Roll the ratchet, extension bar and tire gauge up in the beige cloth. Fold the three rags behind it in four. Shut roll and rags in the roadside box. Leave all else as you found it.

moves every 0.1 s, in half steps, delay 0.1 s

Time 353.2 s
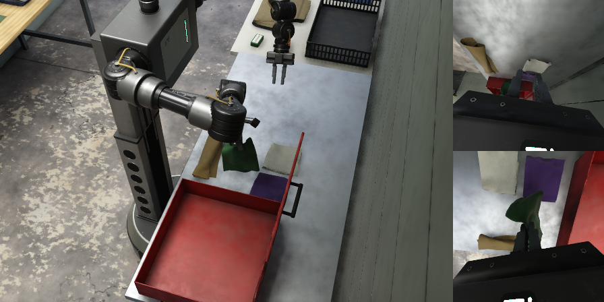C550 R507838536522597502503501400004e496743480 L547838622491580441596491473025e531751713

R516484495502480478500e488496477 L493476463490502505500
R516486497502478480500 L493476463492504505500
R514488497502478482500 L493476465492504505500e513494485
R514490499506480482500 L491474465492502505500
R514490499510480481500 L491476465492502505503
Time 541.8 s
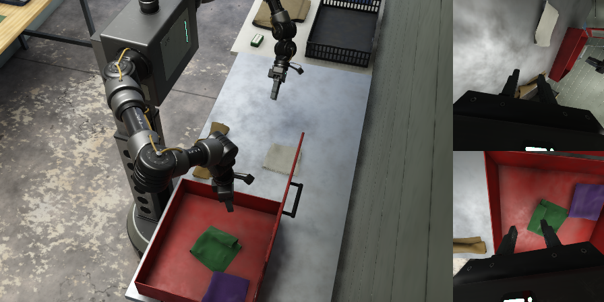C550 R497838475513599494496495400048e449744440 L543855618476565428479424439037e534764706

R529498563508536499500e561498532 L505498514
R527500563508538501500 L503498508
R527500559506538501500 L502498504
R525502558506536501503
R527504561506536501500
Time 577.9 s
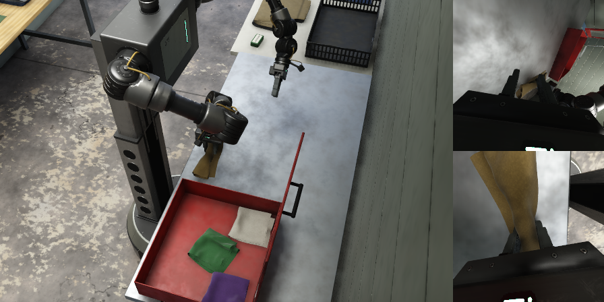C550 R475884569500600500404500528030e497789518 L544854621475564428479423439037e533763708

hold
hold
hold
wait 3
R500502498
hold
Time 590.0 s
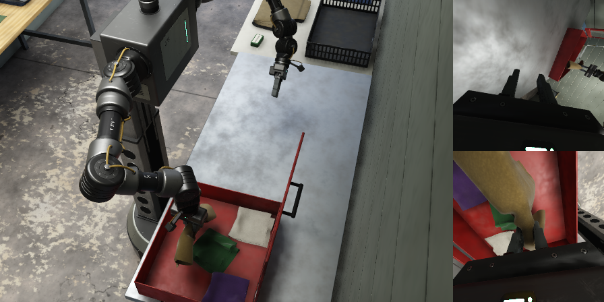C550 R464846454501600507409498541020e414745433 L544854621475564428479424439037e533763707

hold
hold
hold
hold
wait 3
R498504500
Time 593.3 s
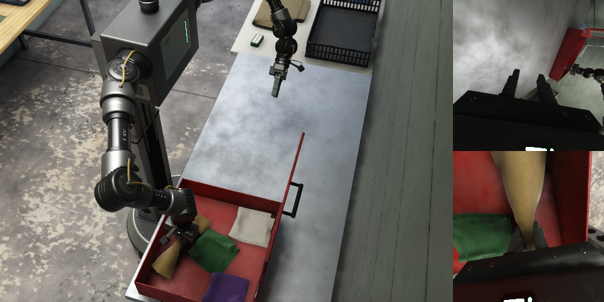C550 R451875458488599507410487540020e421761435 L544854621475564428479424439037e533763707

R486512505498498504500
R486510505
R488510505498500504500
R490508503
hold
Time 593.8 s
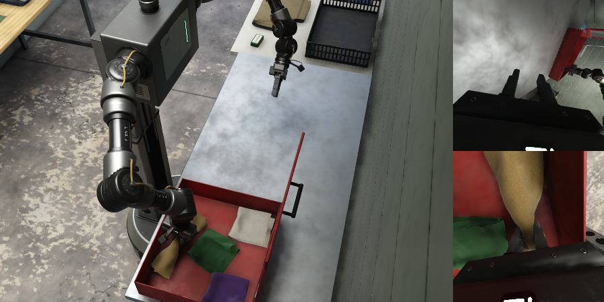C550 R448877459486599505410485540020e422763435 L544854621476564427479423439037e533763708

hold
hold
hold
hold
hold
hold
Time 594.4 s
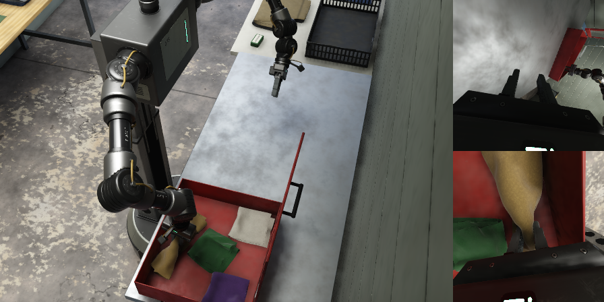C550 R448878459485599505410485541020e423763435 L544854621475564428479423439037e533763707

R500502500502500500510
R500500498500500500507
R500500498500500500500
hold
R500500500500500500513
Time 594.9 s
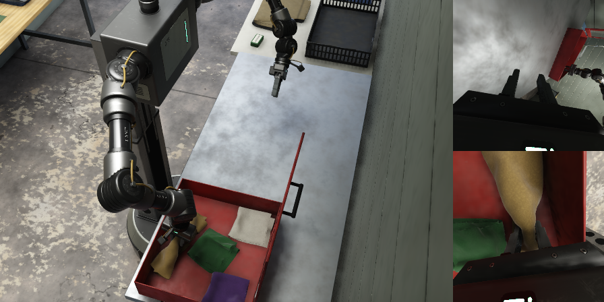C550 R448878459485599505410484540027e423763435 L544854621475564428479423439037e533763707

R500498500
hold
R502498500
R502500500500500500513
R500498500
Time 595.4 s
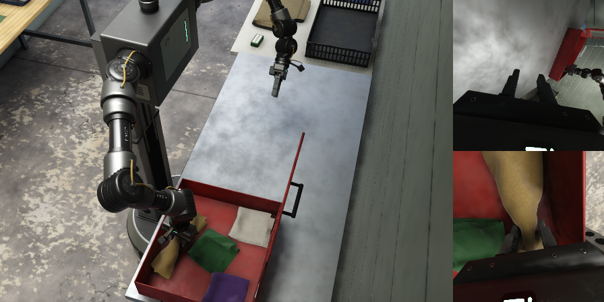C550 R448878459485599505410484540047e423763435 L544854621475564428479423439037e533763708

R500496500500500500513
R502494500
R502494500
R500490500
R500484500
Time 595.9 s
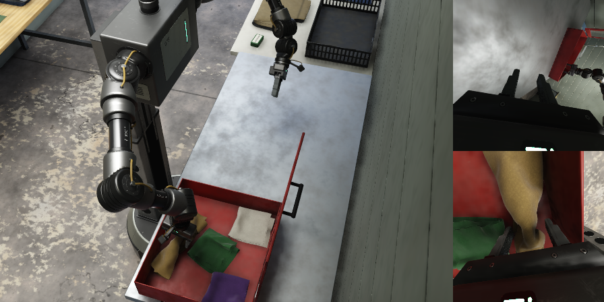C550 R448877459485599505410484540066e422763435 L544854621475564428479423439037e533763708

R502476498500500498500
R502470498
R504466498
R506466499
R508468499
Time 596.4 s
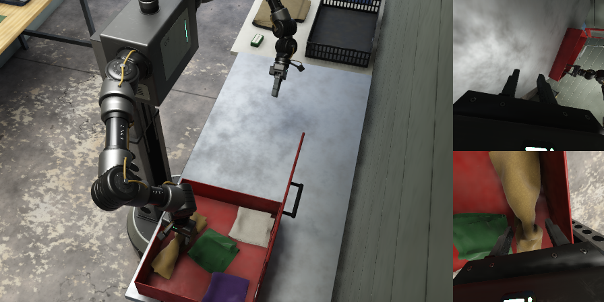C550 R449869459486599505410485541066e419759434 L544854621475564428479423439037e533763707

R506466499500500498497
R506462497498500498500
R510456497498498498500
R518446498496496496496
R522436496495496493500e492468497
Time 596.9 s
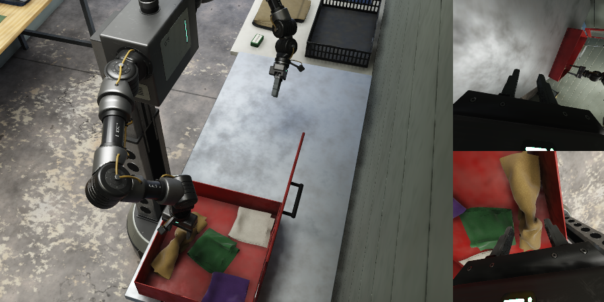C550 R451859458488599504409488540059e416755434 L544854621475564428479423439037e533763707

R529432494495496493496
R531432495497496494500
R530436497496496496497
R529442494496496496495
R524454496
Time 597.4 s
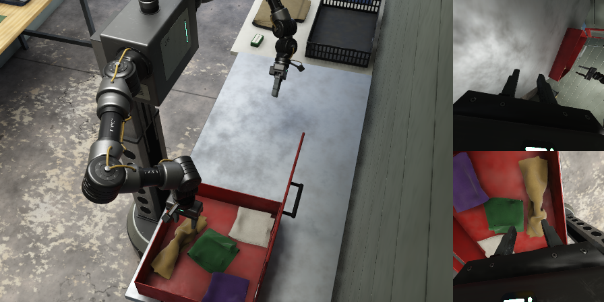C550 R459842457494600499407495537050e414747433 L544854621475564428479423439037e533763707

R518468498498498498500
R510482499
hold
hold
hold
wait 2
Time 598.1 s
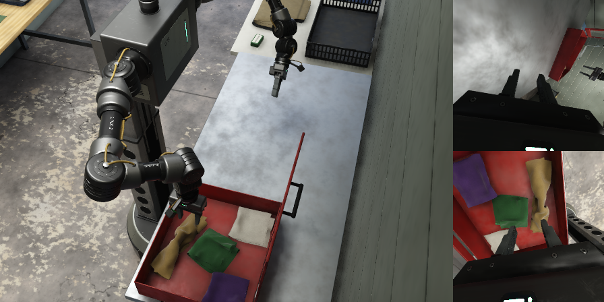C550 R462836456495600498407496536050e415744433 L544854621475564428479423439037e533763707

hold
R500502500
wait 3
R508474501498500498500e502484502
R516448501496498496497e506462503
R526422502494496495500e514440503
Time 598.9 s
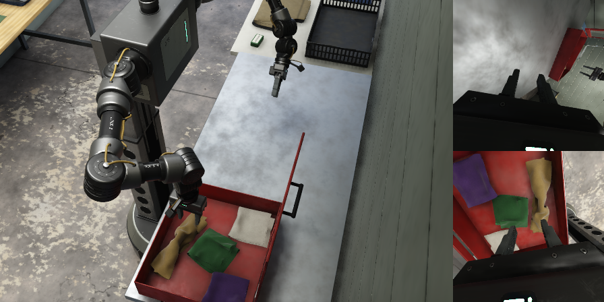C550 R463834456496600498407497536050e416743433 L544854621475564428479424439037e533763708

R534406503492496495500e520430506
R538398501492496495500e519420510
R540402500492496495495e521422514
R544402498493494493500e520418520
R547402496493494493500e520418524
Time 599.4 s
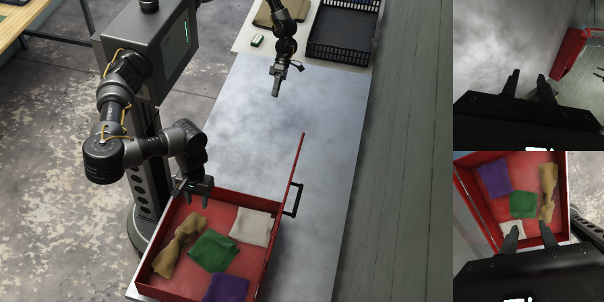C550 R472810456502600491405504532042e420725435 L544855621475564428479423439037e533763707

R549404496493496493500e521418530
R553406495491496493496e521420532
R559408493493494493500e521428534
R561410491495494493500e521426538
R563412489495494493500e523432540
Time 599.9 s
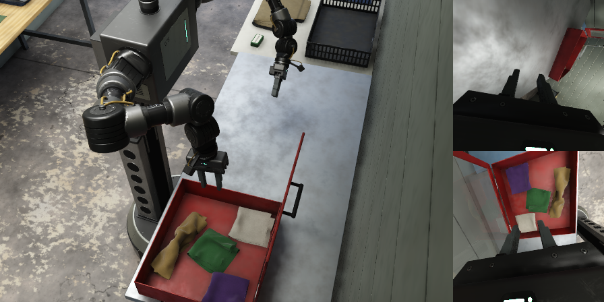C550 R485785455508598484405513527038e425704443 L544854621475564428479423439037e533763707

R565414488495496492496e527446536
R569418486495496492500e531456535
R576422483493494491500
R580432479493494491500
R584444477493494491497
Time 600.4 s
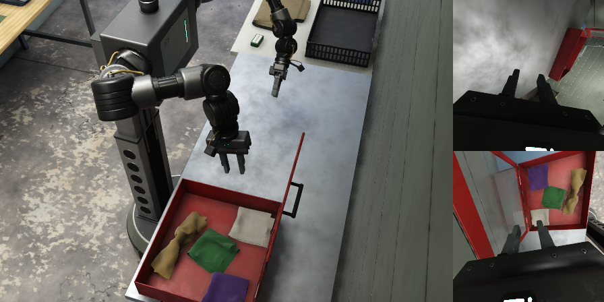C550 R503763451516597480404520522034e433690453 L544854621476564428479424439037e533763707

R587458473495496492500
R585470469495498493500
R579482467494500495500e565494536
R575488466496502496497e567498538
R567492466496504496500
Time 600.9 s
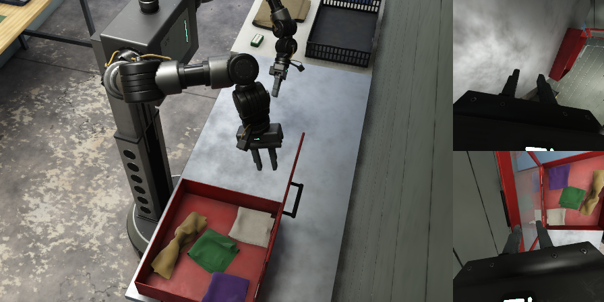C550 R525752444522595476405526518031e449686462 L544854621476564428479424439037e533763707

R559496465496506498500
R551500466498508500500
R545504472498508502500
R536508477498506504500
R527510484500504504497
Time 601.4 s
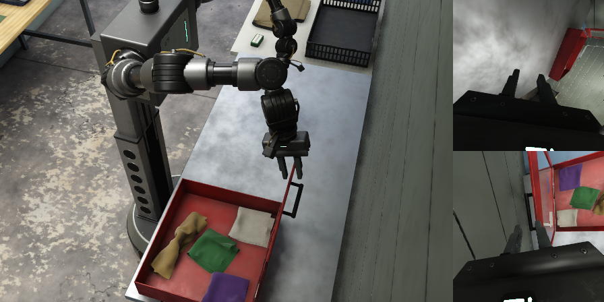C550 R540751435521594474406527522028e466690471 L544854621476564428479424439037e533763708

R515512489500502504500
R507512495500502504497
hold
R498502498500500500500
hold
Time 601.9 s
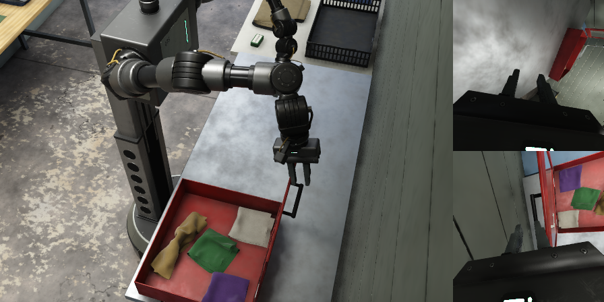C550 R544754433517595473406523524025e476695476 L544854621475564428479423439037e533763708

hold
hold
hold
R500514498502500502500
R500528496504502504503
R501544492505502507500
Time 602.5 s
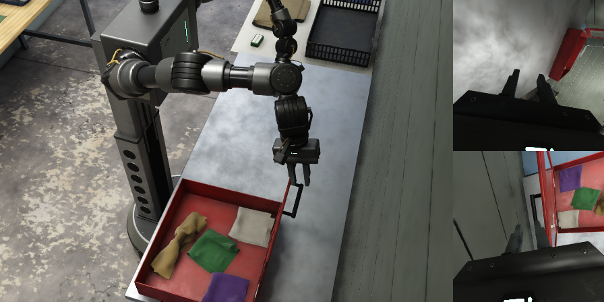C550 R544755433517595474406523524025e476695476 L544854621475564427479423439037e533763707

R501552490505502508500
R501558490505502508500
R501556492505502507500
R501550494504504504500
R499546494502506504500
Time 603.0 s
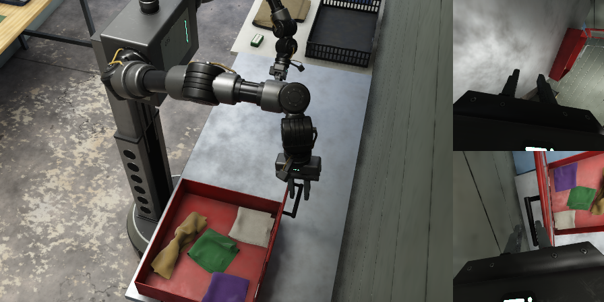C550 R545767431510597478405516527027e482704476 L544854621475564428479424439037e533763708

R501550490502504502500
R503524488500502498495
R498508496500500498500
R494500501
R493496505500500500495
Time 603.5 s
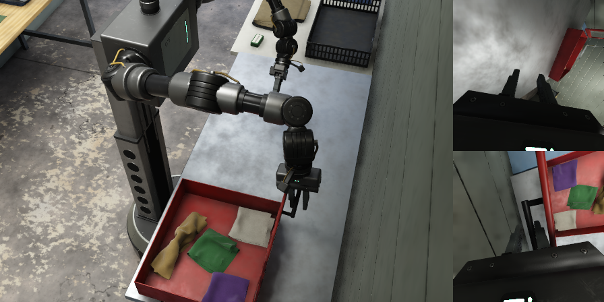C550 R544776429508598480406514530023e483709474 L544855620475564428479424439037e533763707

R496498504
R498500500500500500496
R500502498
hold
R498500500500500500496
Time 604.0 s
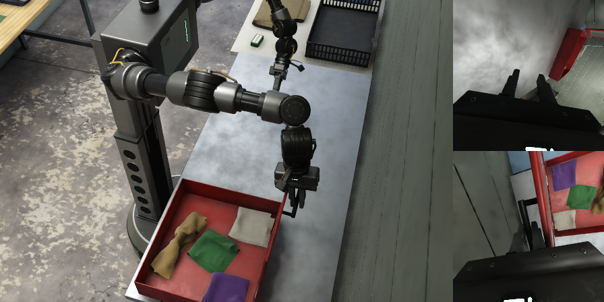C550 R544775430508598480406514530014e482708473 L544854621475564428479423439037e533763708

hold
R498498502500500500497
hold
R500498502500500500497
R500498502500500500497
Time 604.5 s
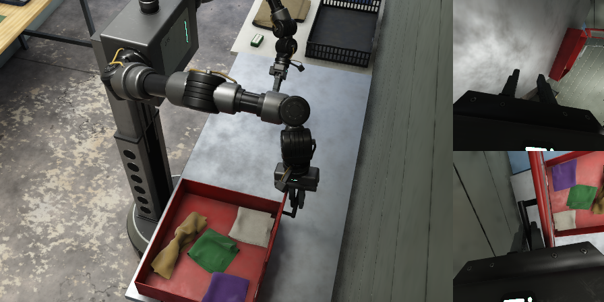C550 R543775430508598479406514530011e482708473 L544854621475564428479423439037e533763707

R500498502500500500497
R500498502500500500497
R500498502500500500497
R500498502500500500497
R500498502500500500505
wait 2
R488498505
R475496508
R459494512
R448494518
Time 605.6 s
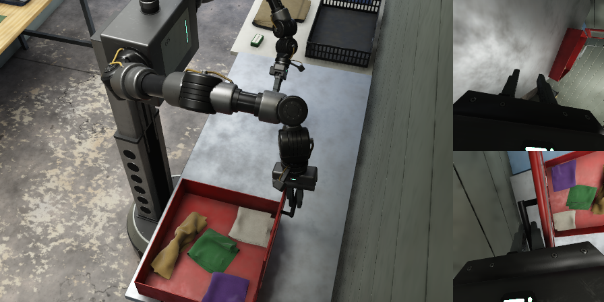C550 R542775430509597479406515530011e478706470 L544855621475564428479423439037e533763707

R438494521
R430496522
R421500525e421476457
R415504527
R411508528
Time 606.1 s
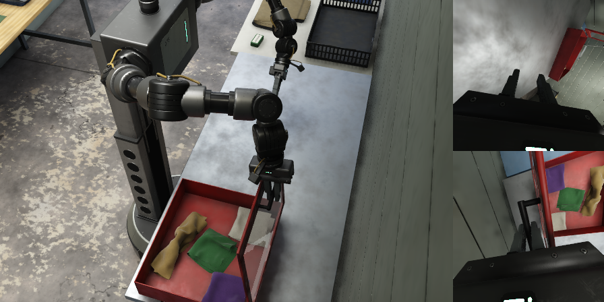C550 R525774435509597479406515530012e459699458 L544854621475564428479423439037e533763707

R413512528
R415518527502500504500
R415522527501500506500
R417526527501500508500e443500481
R418530525503500508500e449492489
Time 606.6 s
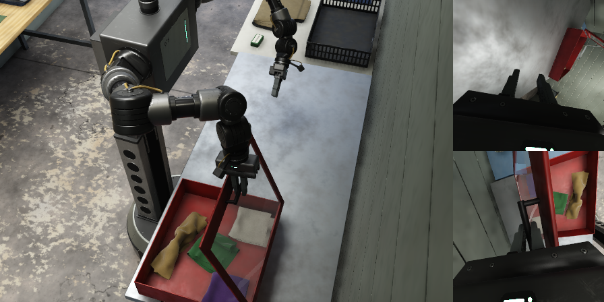C550 R503778443508597479406514530011e439700448 L544854621475564428479423439037e533763708

R419536525503500508500e455502488
R419540525503500510500
R424544523503500510500
R426548524503500510500
R428552522503500508500
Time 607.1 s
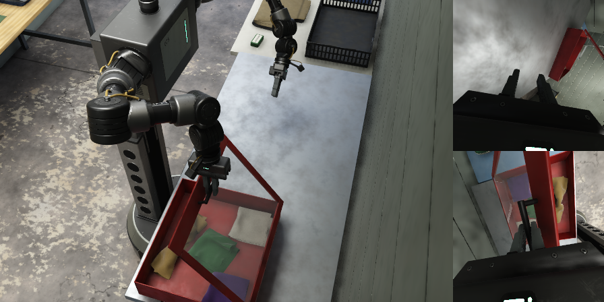C550 R482788449502598481405508530012e426703444 L544854621475564428479423439037e533763707

R430556522503500508500
R434558520503500508500e479532486
R438562519503500510500e485534485
R442564517503500508500e487546483
R444568517503500508500
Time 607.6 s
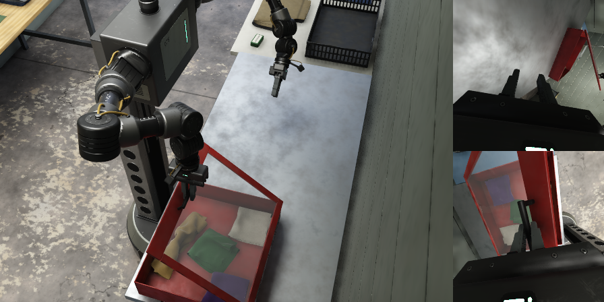C550 R464803455495598483405500530011e419712439 L544854621475564428479423439037e533763708

R446572515503500508500
R450574516503500508500
R457574512503500508500
R461572511503500508500
R467568509501500508500
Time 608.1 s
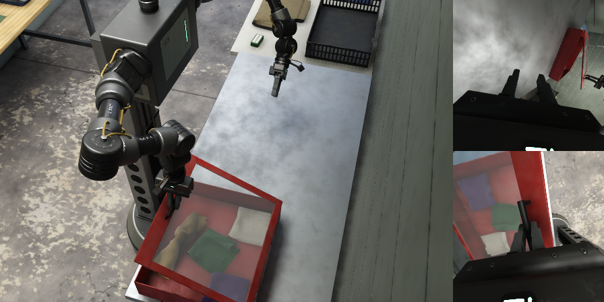C550 R450822459489598485405494530012e418725435 L544854621476564428479424439037e533763707

R471568508501500508500e515550493
R477562506501500506500e508558495
R482558504502500504500e499554494
R486550503502500504500e500540496
R488544503502500504500e508536499
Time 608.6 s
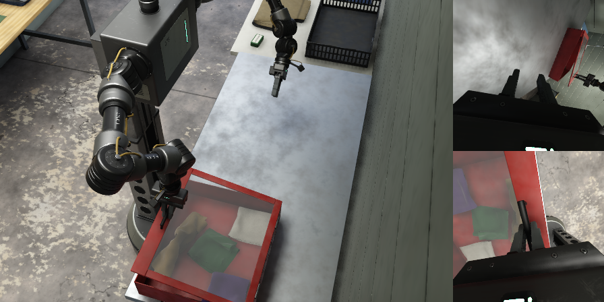C550 R443839462483598487405488530012e421739434 L544854621476564428479424439037e533763707

R492538501502500504500e502532500
R494532501
R496526500
R496520500502500502500
R498510500
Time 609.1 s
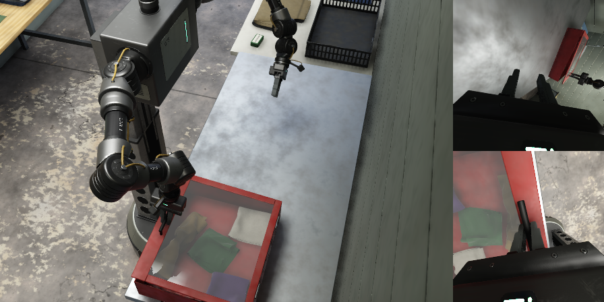C550 R440849462482597488406486530011e422746434 L544854621476564428479423439037e533763708

Re502504502
R500500498500500502500
hold
hold
R500506500
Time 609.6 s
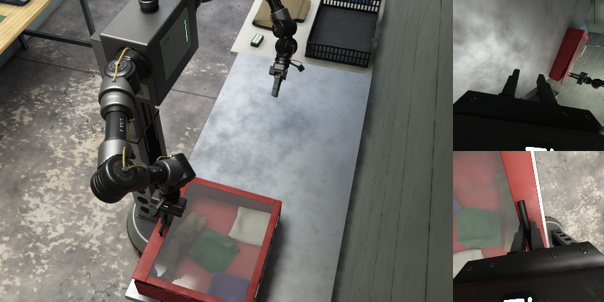C550 R440851462481597488406485530011e422748434 L544854621475564427479423439037e533763707

R498514500500500502500
R498518500
R498516500502500504500e504518502
R498514500e500520502
R500512500e500516502
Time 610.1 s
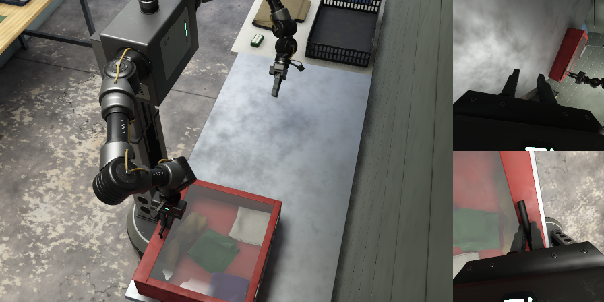C550 R440855463479597488406483530012e423750434 L544854621475564428479423439037e533763707

R500510500
R500508500
R500506500
hold
hold
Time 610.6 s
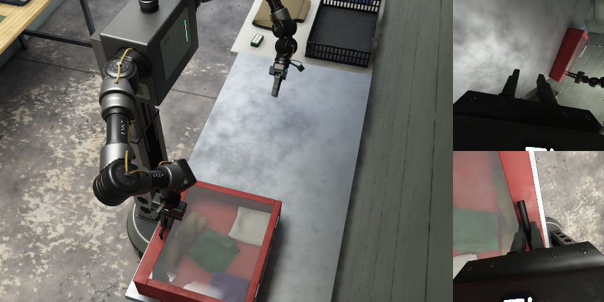C550 R439856463479597489406483530012e422752434 L544854621476564427479423439037e533763707

R500504500500500502510 L500496502500500500504
R502502500500500502520 L499490506502500500512
R502500500 L499484510
R500494500500500500504 L499480514502500500516
R500488504 L497480516
R502480504 L497480516502502498509
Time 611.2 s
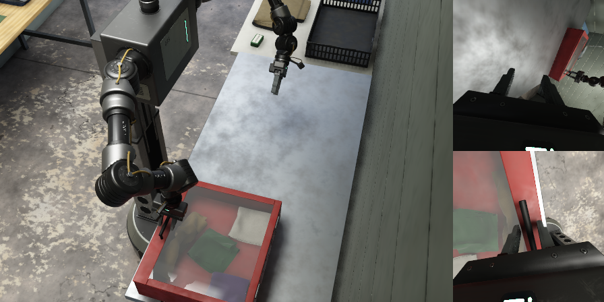C550 R440856463478597488406483530034e423752434 L544852623476565428479424438057e532760710

R506472505 L499480514
R510466503500500500511 L497480514502500500508
R514458501502500498500 L499478514504500500500
R520452502503500494513 L499480516504500498509
R526444498503502490500 L497480516
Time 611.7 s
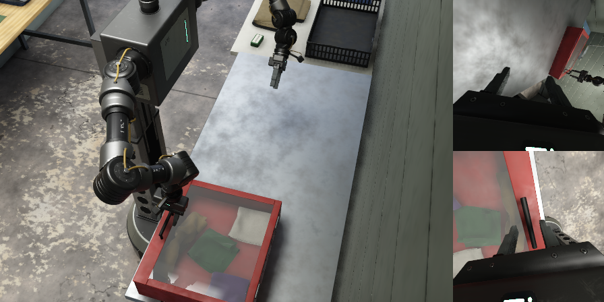C550 R442848463479597489406483530045e422749434 L543846627476567430478426437074e529756714

R532438497503502490512 L497480516502500500508
R534434497503502490500 L497480514502500500500
R532434497503500490517e480464500 L497480514502500500509
R524428498503500490500e476454502 L499480514502500498500
R516424501503500490518e466458501 L499480516504500498507
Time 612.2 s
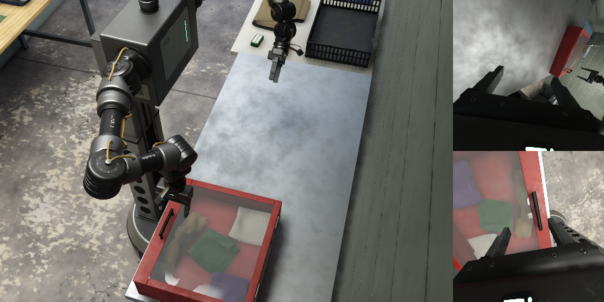C550 R450832463488599492405491530084e416740433 L543841631476569431478427435100e526753718

R510424503503500488500e461460505 L497480514
R506430505505500490509e459458504 L497482512502500500503
R504444502503500494500e472462504 L497486510
R502462500502500496500e478478504 L499492508
R502480500e486488501
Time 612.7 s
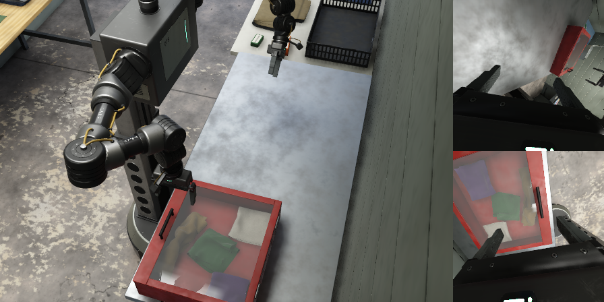C550 R452813463498600494405499530110e407730435 L542836634477570433477429433110e523751721

hold
hold
hold
hold
hold
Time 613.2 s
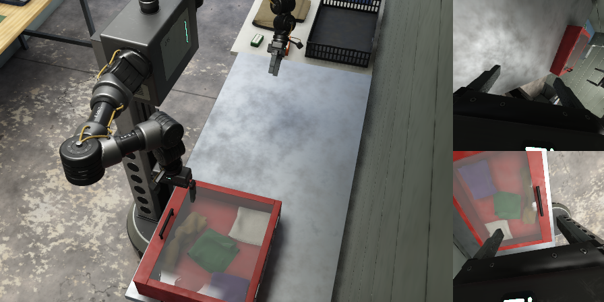C550 R453811463498600495405500530110e405728435 L542836635477570433477429434110e522750721

hold
hold
hold
hold
hold
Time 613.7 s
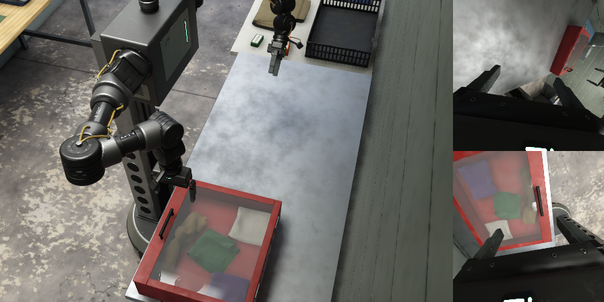C550 R453811463498600495405500530110e405728435 L542836635477570433477429434110e522750721

done
